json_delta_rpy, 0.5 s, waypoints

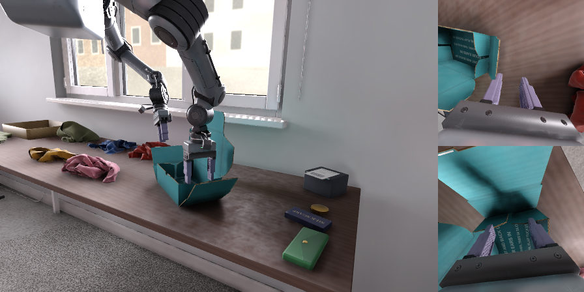R 402 -94 87, 1 0 -100, -95 -30 0, 71. L 280 281 141, 12 -37 -92, -29 87 -39, 38. Base. Camera 306 -902 387, 19 96 -23, 98 -18 4

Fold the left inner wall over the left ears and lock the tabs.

{"right": {"position": {"x": -1.7, "y": -0.4, "z": -5.3}, "rotation": {"roll": -0.1, "pitch": 0.5, "yaw": 0.0}, "grip": 0.76}, "left": {"position": {"x": 6.5, "y": -30.7, "z": -62.4}, "rotation": {"roll": -6.4, "pitch": -2.1, "yaw": 0.6}}, "base": {"forward": -0.2, "left": -0.1, "turn_left": 0.0}}
